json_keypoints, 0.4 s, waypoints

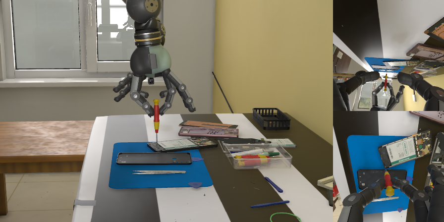R 348 39 806, 12 0 -99, 99 11 12, 6, tips 0 -13 144, 23 78 145, 0 10 146, -23 78 145. L 348 270 788, 0 -71 -71, 100 0 0, 29, tips 0 24 129, 23 -102 129, 0 -23 131, -23 -103 129. Base. Camera 321 -1054 1051, 4 97 -22, 100 -4 0
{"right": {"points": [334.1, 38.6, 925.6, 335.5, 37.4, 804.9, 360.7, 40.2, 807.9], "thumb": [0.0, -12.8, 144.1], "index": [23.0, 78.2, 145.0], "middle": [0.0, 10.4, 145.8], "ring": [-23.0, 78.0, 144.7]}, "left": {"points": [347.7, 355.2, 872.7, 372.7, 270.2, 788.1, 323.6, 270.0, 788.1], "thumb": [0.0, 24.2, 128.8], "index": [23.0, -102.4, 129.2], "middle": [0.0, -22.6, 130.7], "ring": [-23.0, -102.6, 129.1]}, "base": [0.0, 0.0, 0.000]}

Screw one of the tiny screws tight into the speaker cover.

{"right": {"points": [335.6, 38.4, 924.1, 339.4, 38.0, 803.8, 359.1, 40.3, 806.1], "thumb": [0.0, 6.0, 134.7], "index": [23.0, 78.8, 144.5], "middle": [0.0, -19.5, 127.8], "ring": [-23.0, 78.3, 144.6]}, "left": {"points": [348.1, 354.2, 873.7, 373.1, 270.2, 788.0, 323.3, 270.0, 788.1], "thumb": [0.0, 24.1, 128.8], "index": [23.0, -101.6, 130.0], "middle": [0.0, -22.7, 130.7], "ring": [-23.0, -102.6, 129.2]}, "base": [0.0, 0.0, -0.001]}
